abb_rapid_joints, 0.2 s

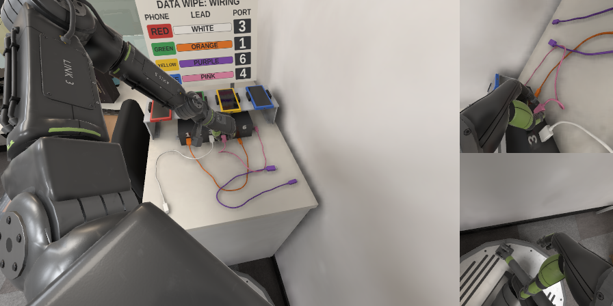R joints -18 2 1 28 26 -1 64, 43 -219 411, 13 57 -81, 9 -82 -57, 96, tips 15 -12 123, 21 106 124, 4 106 125, -13 107 122, -28 104 102. L joints -47 127 3 109 -15 -4 94, 470 363 923, 23 24 -94, -67 74 3, 5, tips 16 -33 124, 16 -61 125, 6 -45 62, -10 -43 55, -22 -42 51. Torso joints 468. Base. Head 37 50. Camera 82 47 1432, 52 38 -77, 60 -80 0
T_ROB_R: MoveAbsJ [-17.6,2.5,0.5,27.6,26.2,-1.2,64.4], vmax, fine, tool0;
T_ROB_R: g_MoveTo 96.0;
T_ROB_R: Set_thumb [15.0,-12.1,123.1];
T_ROB_R: Set_index [21.1,105.7,124.2];
T_ROB_R: Set_middle [4.0,106.4,125.3];
T_ROB_R: Set_ring [-12.5,106.7,121.6];
T_ROB_R: Set_little [-28.1,104.4,102.2];
T_ROB_L: MoveAbsJ [-46.7,127.2,3.4,108.7,-15.0,-3.6,93.5], vmax, fine, tool0;
T_ROB_L: g_MoveTo 4.7;
T_ROB_L: Set_thumb [16.4,-33.4,124.2];
T_ROB_L: Set_index [15.6,-61.2,125.3];
T_ROB_L: Set_middle [6.4,-45.1,62.2];
T_ROB_L: Set_ring [-10.4,-43.3,55.3];
T_ROB_L: Set_little [-21.9,-41.7,50.8];
Set_torso [467.6];
Set_base [0.0,0.0,0.0];
Set_head [36.6,50.0];

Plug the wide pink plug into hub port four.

T_ROB_R: MoveAbsJ [-17.6,2.5,0.6,27.6,26.2,-1.2,64.3], vmax, fine, tool0;
T_ROB_R: Set_thumb [14.9,-12.0,123.1];
T_ROB_R: Set_index [21.1,105.6,124.3];
T_ROB_R: Set_ring [-12.6,106.7,121.6];
T_ROB_L: g_MoveTo 0.0;
T_ROB_L: Set_thumb [15.6,-48.4,119.2];
T_ROB_L: Set_index [17.6,-46.2,120.3];
T_ROB_L: Set_middle [6.3,-44.6,62.4];
T_ROB_L: Set_ring [-10.6,-43.0,55.3];
T_ROB_L: Set_little [-21.4,-41.4,51.2];
Set_base [0.1,0.1,0.0];
